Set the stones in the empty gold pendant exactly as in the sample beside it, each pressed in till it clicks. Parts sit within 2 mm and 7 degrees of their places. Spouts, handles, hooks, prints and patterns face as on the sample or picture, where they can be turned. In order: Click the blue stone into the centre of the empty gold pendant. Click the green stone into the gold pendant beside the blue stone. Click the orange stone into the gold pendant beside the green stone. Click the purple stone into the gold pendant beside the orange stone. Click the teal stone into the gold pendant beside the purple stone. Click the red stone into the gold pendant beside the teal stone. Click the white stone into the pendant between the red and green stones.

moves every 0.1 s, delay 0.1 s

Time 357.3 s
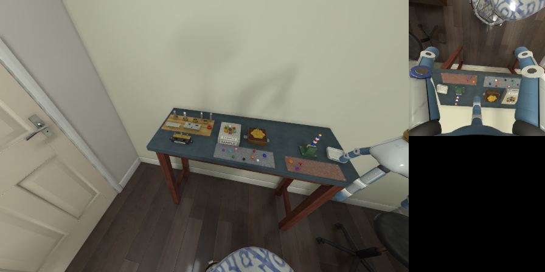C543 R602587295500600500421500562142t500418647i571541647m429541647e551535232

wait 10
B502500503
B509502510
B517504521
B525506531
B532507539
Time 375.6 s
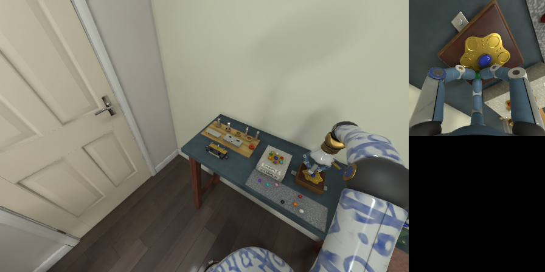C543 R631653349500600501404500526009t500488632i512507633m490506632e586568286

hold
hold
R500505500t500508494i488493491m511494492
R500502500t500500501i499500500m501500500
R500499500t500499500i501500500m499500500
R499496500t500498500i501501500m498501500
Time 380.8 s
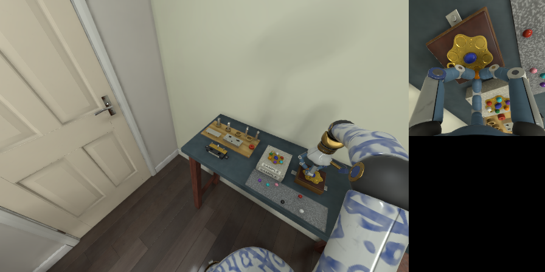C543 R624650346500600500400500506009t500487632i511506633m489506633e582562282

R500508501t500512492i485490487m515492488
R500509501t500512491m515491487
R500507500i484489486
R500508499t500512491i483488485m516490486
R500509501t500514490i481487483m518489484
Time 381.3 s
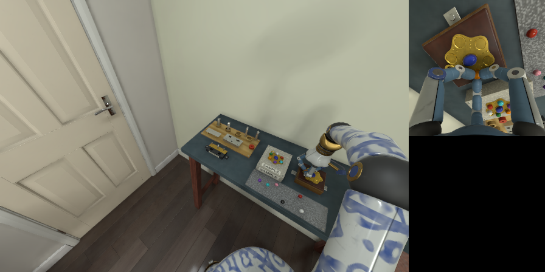C543 R624653346500600500400500506009t500488632i512507633m490506632e582563283

R500509501t500515489i480487481m519488482
Ri478488481m520488482
Rt500516488i478487480m520488481
hold
Rt500512491i482490486m516490486
R501505501t500504497i493496496m506496496
R501502501t500499500i500500501m500500501
R501499501t500498500i501501500m499501500
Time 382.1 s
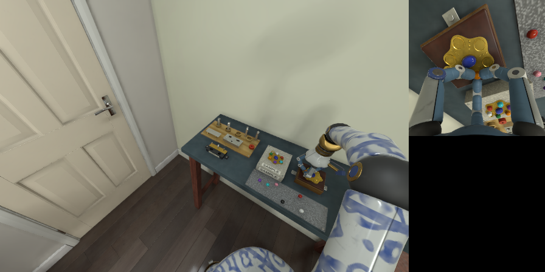C543 R624653347500600500400500506009t500488632i512507632m490507632e582563283

R500496501t500498500i502501500m498501500
R499491500t500497500i502501500m497502500
R495487500t500496500i504502500m495503500
R485489498500501500500t500496500i503502500
R474494497500502500500t500497501m497501500
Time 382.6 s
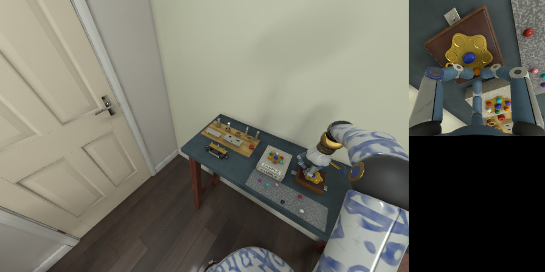C543 R623650346500600500400500506015t500484632i514508633m487508632e581561282

R463497495500502500500
R456499495500502500500m499500500
R453500494499503500500
R452500494499503501500
R452501495500503501500
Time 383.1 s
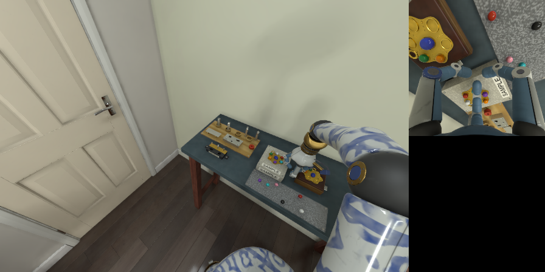C543 R603648344501600500401501510021t500481633i516509633m484510632e571553277

R453502494500503500500
R454506494499503500500
R456511495
R464517496500502501500
R474520496500503501500
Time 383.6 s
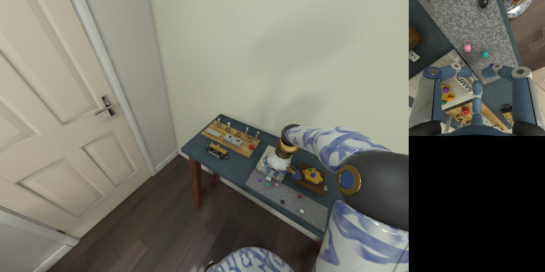C543 R577651341501600500401501515021t500481633i516509633m484510632e560548273

R485518498500503501500
R493514499500502500500
R498508499
hold
hold
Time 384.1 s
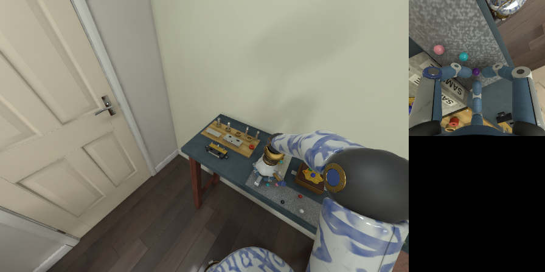C543 R569660340500600500402500520021t500481633i516509633m484510632e558549275

hold
R501505501t500505500i496497500m504497500
R502510501
R501507501t500505500i495497500
Rt500505500i495498500m504498500
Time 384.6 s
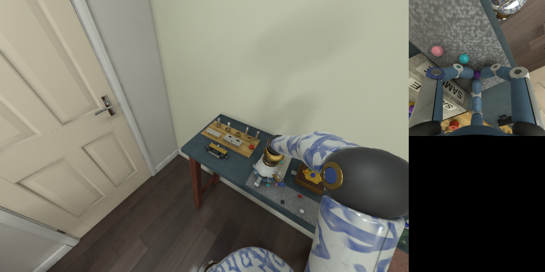C543 R570662341500600500402500519014t500485633i513507633m487507633e558550277

Rt500504500i495498500m504498500
Rt500502500i498499500m504498500
Rt500502497i495497496m505497496
hold
Rt500503497
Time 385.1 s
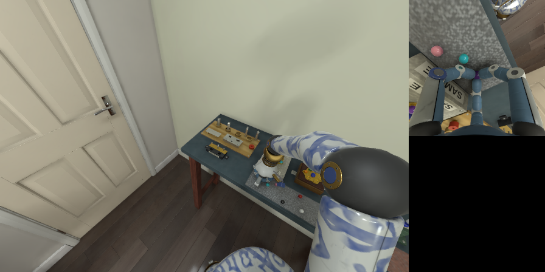C543 R569662341500600500402500519009t500488633i511506633m489506633e558550277

Ri494497496
R500499500t500504498m506497496
R501494500500501500500t500505497i493496495m507497495e496498498
R503488500500504500500
R510482499500509500500t500506496i492496493m508496494
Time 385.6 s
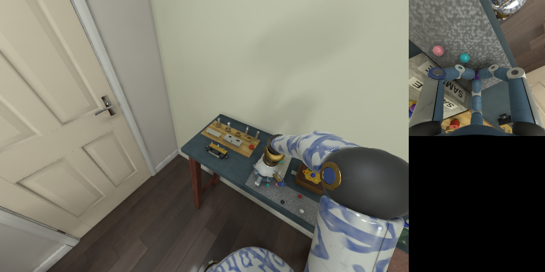C543 R570661341500600500402500521009t500487632i511506633m488506633e558550276

R519479499500515500500i491495493m509496494
R530479499500518500500t500507496i490495493m509495493
R537483499500518500500t500507495i490494492m510495492
R543489499499518500500
R544493499499518500500t500508495i488493491m512494491
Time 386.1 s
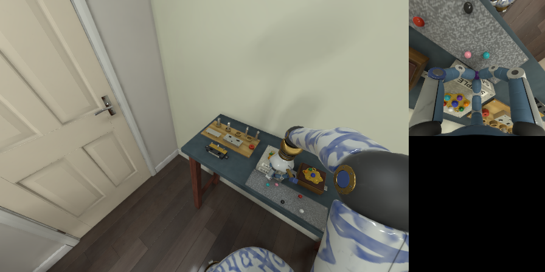C543 R584650340500600500413500548009t500488632i511506633m488506632e560548273

R545496499500518500500
R544498498500517500500t500509494i487493490m513493490
R545500498500518500500
R544500499500518499500
R539500499500518499500
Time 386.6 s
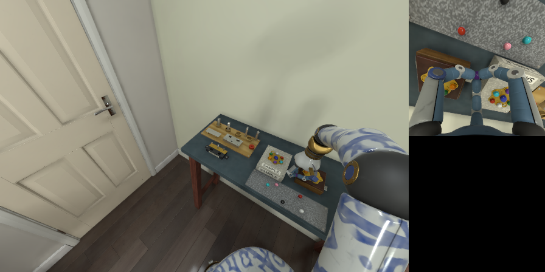C543 R609649339499600500434500575009t500488632i511506633m489506632e569552276

R533500499500517499500
R523502499500515500500
R515503499501513500500
R507502500501507499500
hold
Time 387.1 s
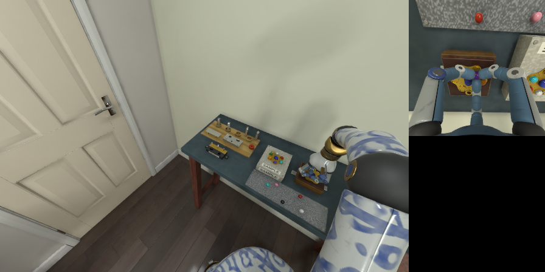C543 R623650338500600500458500591009t500488632i511506633m489506632e575557280

R499500500
R500500500500500500500
R500501500t500511492i484491487m515492487
R499504499t500515489i480488481m520489482
R499507499t500515488i479488480m521489481
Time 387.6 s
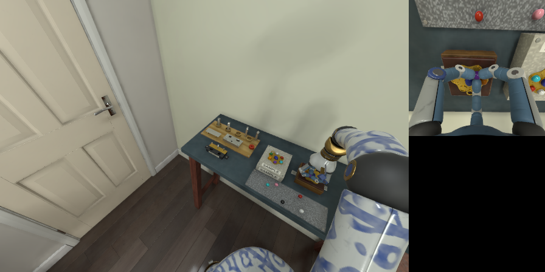C543 R623650338500600500458500591009t500488632i511506633m488506632e575557280

R500507500t500516488m521488480
R500507500
R500507500
R500509500
R500509500
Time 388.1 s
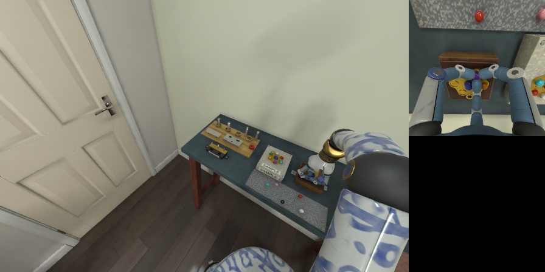C543 R623653339500600501458500591009t500488632i511506632m488506632e576558281

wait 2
R500505500t500508494i488493491m512493491
R500502500t500500499i499500500m501500500
R500499500t500499500i501500500m499500500
R500496500t500498500i501501500m498501500
R498491500t500497500i502502500m498502500
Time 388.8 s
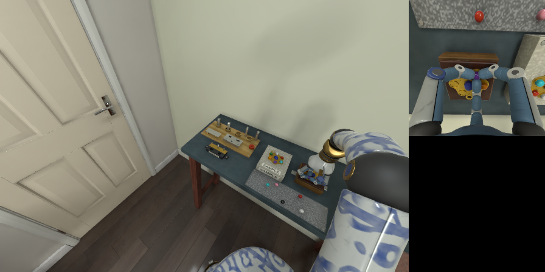C543 R623653338500600500458500591009t500487632i511506633m488506632e575558280

R495487500500499500500t500496500i504503500m496502500e493495498
R485489498500495500500t500496500i505503500m497502500
R473494497500491500500m497502500
R462497496500486500500i502501500
R455499495499484500500
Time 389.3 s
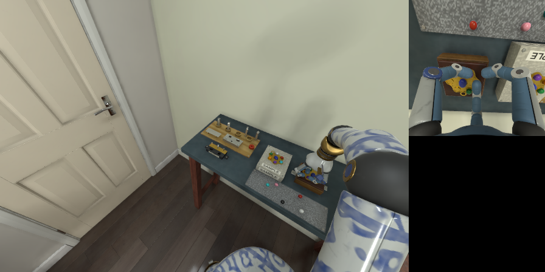C543 R616648338500600501452500587019t500482632i516509632m484509632e571554278

R451501495499483500500
R452503496500483500500
R453506496500483501500
R455510495499483501500
R462516496499483501500
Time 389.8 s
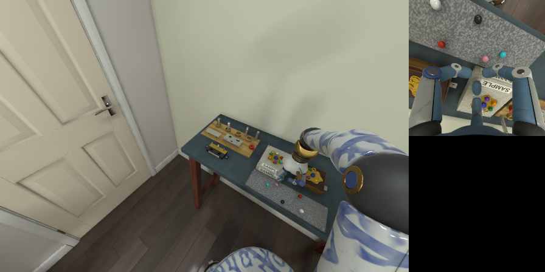C543 R590650336500600501426500568021t500482632i516509633m483509632e561547271

R472520497500484500500
R484519498500486500500
R493514499500488501500
R499508500500493501500
hold
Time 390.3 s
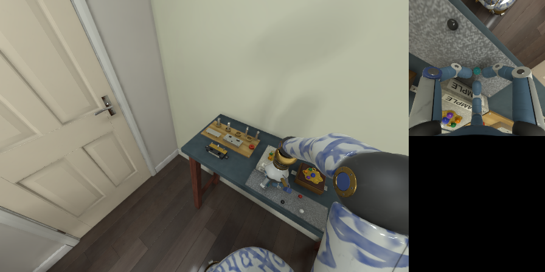C543 R577659334500600500410500544021t500482632i516509633m483509632e559547272

hold
hold
R500505501t500505500i496498500m504498500
R500510501
R500508501i496498500m504498500
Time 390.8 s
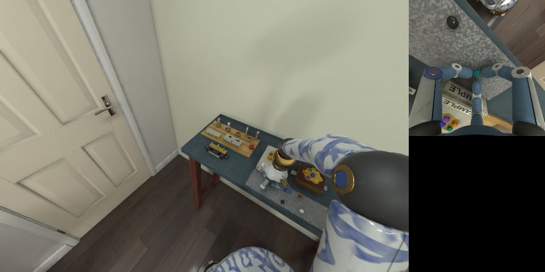C543 R577661335500600500410500543018t500484632i515509633m485509632e559548273

Rt500504501i496497500m504498500
R500499500i496497500m504498500
Rt500501500i496497500m504498500
Rt500501498i497498497m502498498
Rt500503497i495497496m504497496
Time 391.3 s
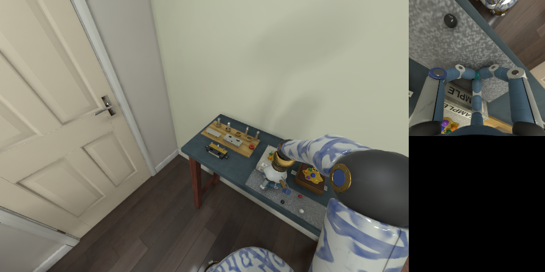C543 R577662335500600500410500543009t500488633i511506634m489507633e560549274

Rm504498496
Ri496498497
R500499500i495498496m505498497
R501493500500501500500t500504497i494497495m506497496
R504487500500503500500t500505497
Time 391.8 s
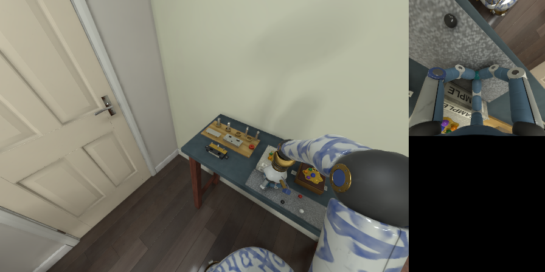C543 R577662335500600500410500543009t500488632i511506633m489506632e559549274

R513481500500509500500i493496495m507496495
R524477499500514500500
R536478499500517500500t500506496i491495494m508495494
R546484500500517500500m509495494
R551490500500517500500
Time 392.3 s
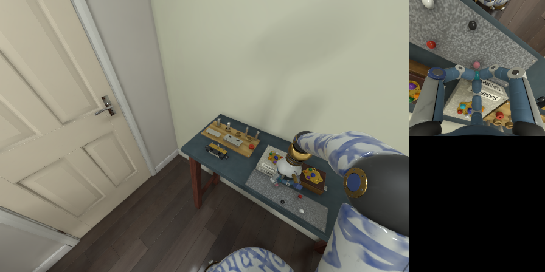C543 R590651335500600500422500562009t500488632i511506632m489506632e561547270

R552494499500517500500e514509510
R552497499500517499500
R551500500500517499500
R546500500500517500500t500507496i490494493m509495493
R539500499500517500500
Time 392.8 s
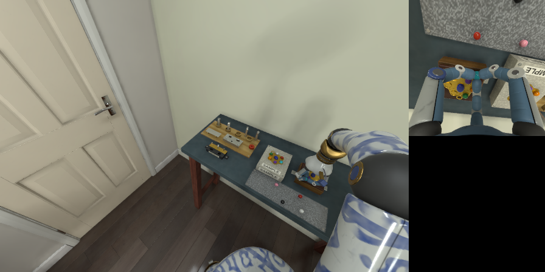C543 R618649334500600500446500584009t500488632i511506633m489506632e570552276

R527502499500515499500
R517504500500512499500t500507495
R508502500500507499500
R502500500
hold
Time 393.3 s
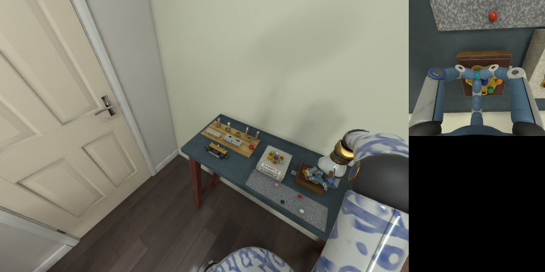C543 R629650334500600500465500594009t500488632i511506633m489506632e576557279

hold
R500504499t500508494i489493490m511493491
R500507499t500512491i485491486m515491487
R500508500i484491486m516491487
R500508500
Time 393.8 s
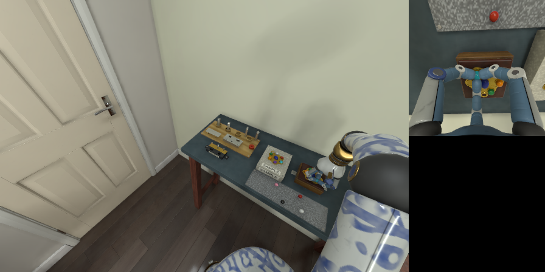C543 R629652333500600500465500594009t500488632i511506633m489506632e577557279

R500507499
R500508499t500513491i483490485m517490486
R500509500t500514490i481488483m519489484
Rt500515488i479487480m520488481
Ri479488481m521488481
hold
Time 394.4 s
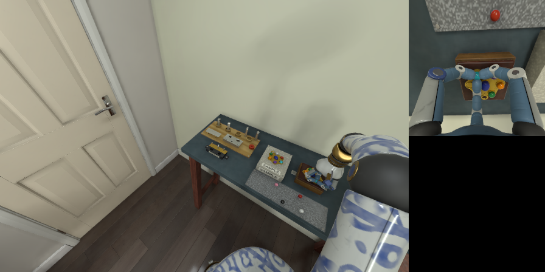C543 R629653334501600500465500594009t500488632i511506632m489507632e577558280

R499507500t500512492i483490487m516490487
R499505500t500504497i494496496m506496496
R499502500t500499500i500500501m500500501
R500499499t500499500i501501500m499501500
R500496499t500498500i502502500m498502500
R499491499t500497500i503502500m498502500
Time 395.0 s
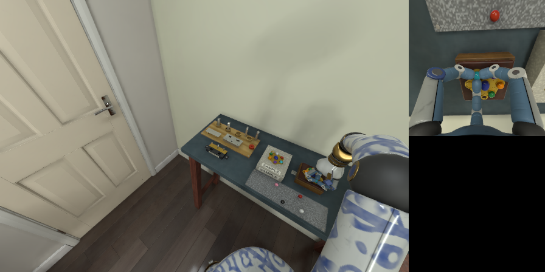C543 R629653333500600500465500593011t500487632i512507633m488507632e577558280

R497487498500499500500t500495500i504502500m496502500
R490489494500495500500
R483494489500491500500
R477499484500488500500
R472503481500486500500t500499501i501501500
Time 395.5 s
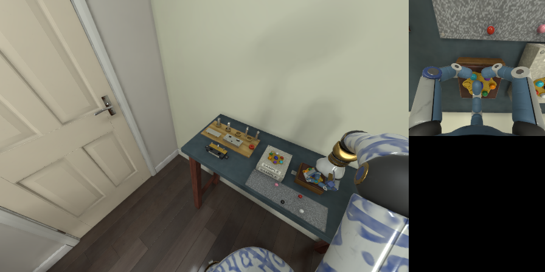C543 R623648330501600500456500590020t500482632i516509632m484509632e574554276

R471507481500484500500
R473512483500484501500
R480518487499485501500
R487520491499485500500
R493517495500486500500
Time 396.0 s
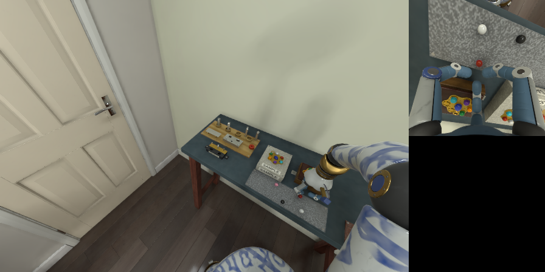C543 R610655321500600500432500573021t500481633i516510632m484509632e569547268

R497512498500489500500
R500506500500494500500
hold
hold
hold
R500505500t500506500i496497500m504498500
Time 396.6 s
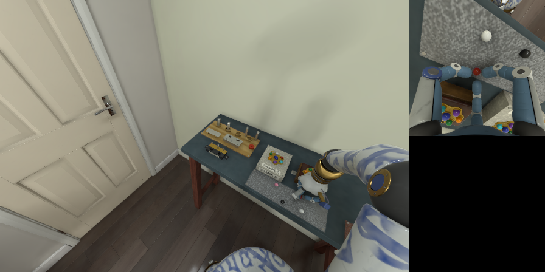C543 R609660321500600500422500563021t500481633i516510632m484509632e570548269

R500510500
R500508500m504498500
R500502500t500505500i496498500m504498500
Rt500504500i496498500m504498500
Rt500499500i498499500m504497500
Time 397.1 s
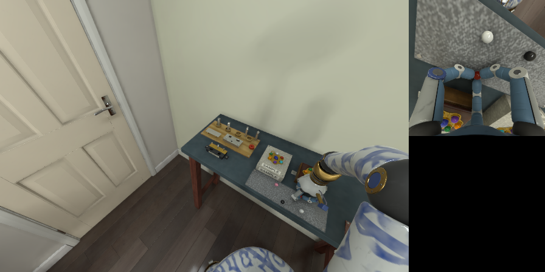C543 R609663321500600500423500563011t500487633i513507633m488507632e570549270

Rt500501498i497498498m503498498
Rt500503497i495497496m504497496
Rt500505497m505498496
hold
R500499500i494497496
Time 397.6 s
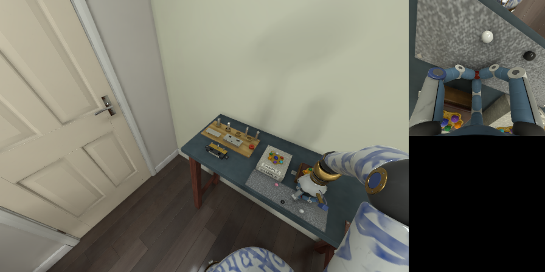C543 R609662321500600500423500563009t500488632i512506633m489506633e570549270

R501494500500499500500t500505498i493496496m506497496
R502488501500497500500t500506497i493496495m507496495
R506480503500493500500i492495494m508496494
R512474507500489501500
R521475514500488501500t500507495i490494493m509495493
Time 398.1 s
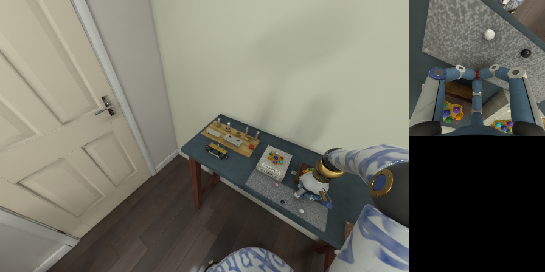C543 R610657321500600500419500559009t500488633i512507633m489506633e570548268

R531480519500487500500e512510511
R537488522500487500500t500508495i489493492m510494492
R537495523501487500500t500508494i488493491m511494491
R534499521501487500500
R529501517501487499500t500509494i487492490m512493490
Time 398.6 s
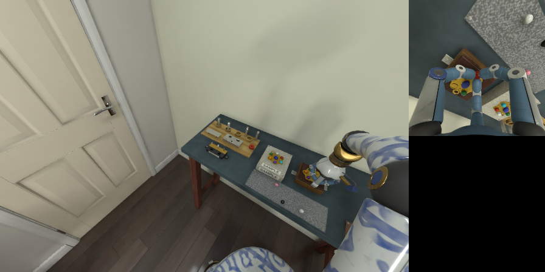C543 R627648331499600500407500538009t500488633i512507633m489506633e579554274

R520505512501489499500t500510493i486492489m513492489
R511507507500491500500
R505504503
R501501501501498499500
hold
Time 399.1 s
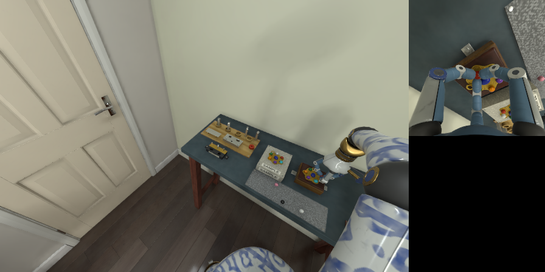C543 R636650337499600499402499520009t500488633i511507633m489506633e586562278

hold
R500504499t500512491i484490486m516491486
R500508499t500513490i482489484m518490484
R500508500t500514490
R500507500i481488483m519489483
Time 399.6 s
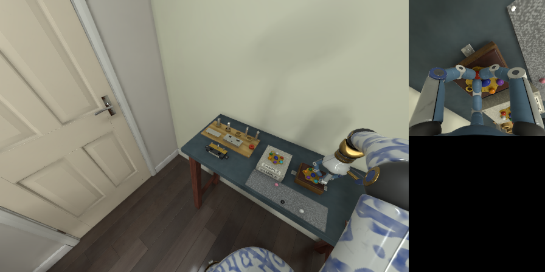C543 R636652337500600500402500519009t500488633i512507633m489506633e586562278

R500507500t500515489i480488482
R500509500m519489482
R499509500t500516488i479487481m520488482
hold
Rt500517487i478487480m521487480
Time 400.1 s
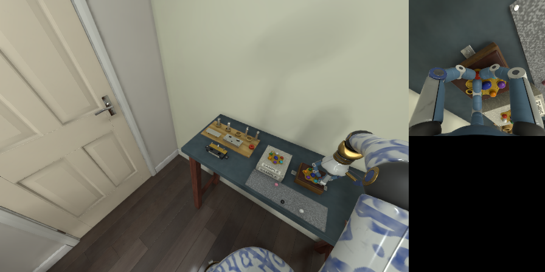C543 R637653337501600501402501519009t500489632i512507632m489507632e587562279

hold
Rt500513491i482490486m517490486
R499505500t500505497i493496496m506496496
R499502500t500499500i500500501m500500501
R499499500t500499500i501501500m499501500
R499496500t500498500i502501500m498502500
R499491499t500497500i503502500m497502500
R497487497t500494500i504503500m495503500
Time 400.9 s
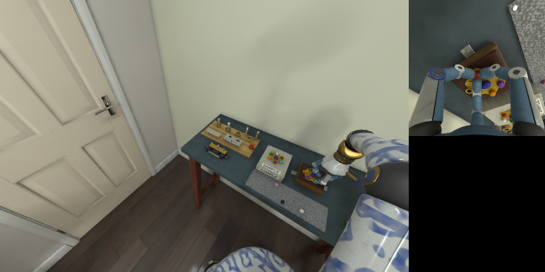C543 R636652337500600500402500519011t500487633i513507633m489507633e586562278

R489490489i503502500m496502500
R480494481
R472496473
R467499468
R465501466
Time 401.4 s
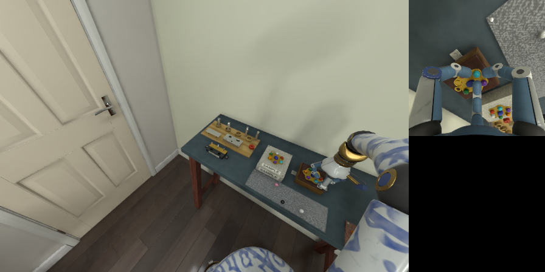C543 R628648329501600501402500519021t500481633i516509633m484510633e580553271

R465502466
R465506466
R466510467
R473516473
R480520480
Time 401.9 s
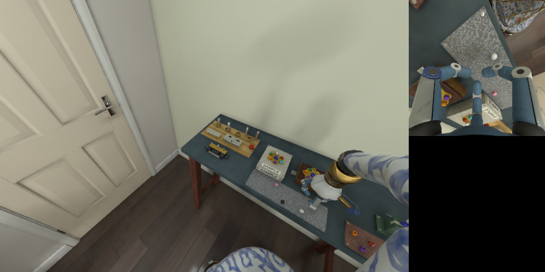C543 R609651311501600501402500519021t500481633i516509633m484510633e568542257

R488519489
R495515496
R499508499
hold
hold
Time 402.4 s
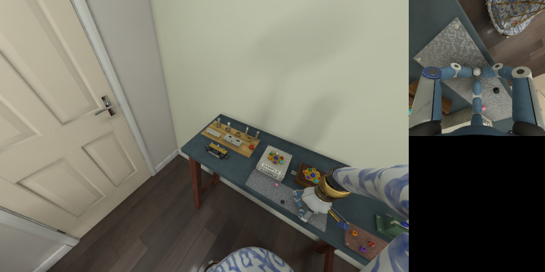C543 R603660305500600501402500519021t500481633i516509633m484510633e567542256

hold
R500506501t500504500i497499500m502498500
R499511501t500506500i496497500m504497500
Ri496497500m504497500
Rt500505500i496497500m505497500
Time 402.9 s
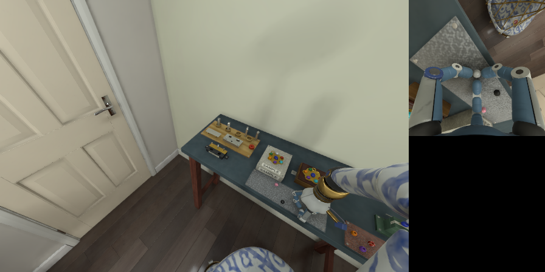C543 R602662305500600500402500519017t500484633i514509633m485508633e568543258

Rt500504500i495498500m505498500
Rt500502500i498499500m505498500
Rt500502498i496498497m503498497
Rt500503497i495497495m504497495
hold
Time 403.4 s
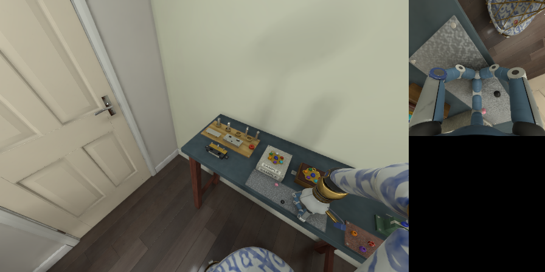C543 R602662305500600501402500519009t500488633i512506634m489506634e568543258

hold
R501494500i495497496m505497496
R502488502t500504497i494496496m506497496
R505480506499499500500m507496496
R510476512499498500500t500505497i493495495m508496495e496499500
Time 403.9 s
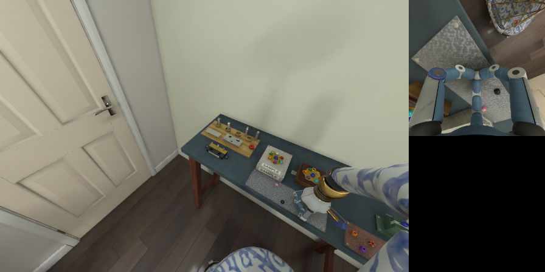C543 R603660306500600501402500519009t500488632i511506632m489506632e568542257

R518477521500498500500t500505496i492495494
R524481528500498500500t500506496i491495494m509495494
R528487532500498500500i490495493m509495493
R529493534500498500500t500507495i489494492m510494492
R530497534501498500500
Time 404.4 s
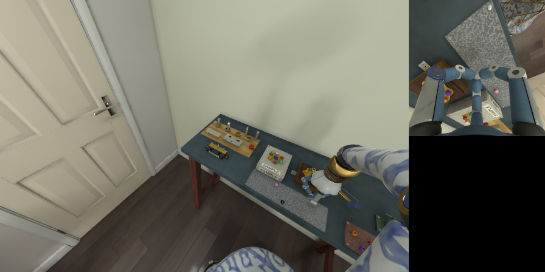C543 R613649317500600500401500516009t500488632i512506632m489506632e571545262

R530499534501498500500t500508494i488493491m511493491
R530500534
R529501534501498500500t500509494i487493490m513493490
R526501530
R522501525501498499500
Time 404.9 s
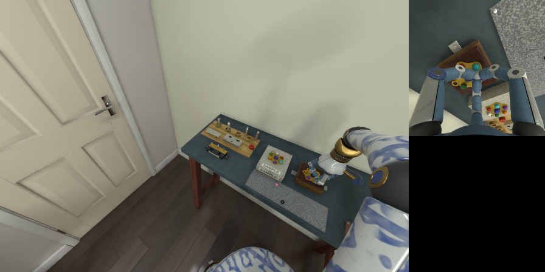C543 R630648336499600499401499512009t500488632i511506632m489506632e583558276

R515504517
R509506509501499499500
R504504504501499500500
hold
hold
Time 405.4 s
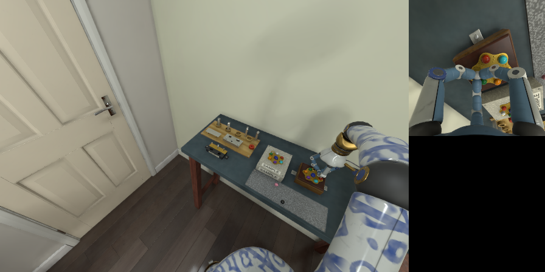C543 R637650344499600500400499509009t500488632i511506632m489506632e589567282

hold
hold
R500504500t500511492i484491487m515491487
R500508500t500514489i480489482m519489483
R500509500t500515489i480488482m520489482
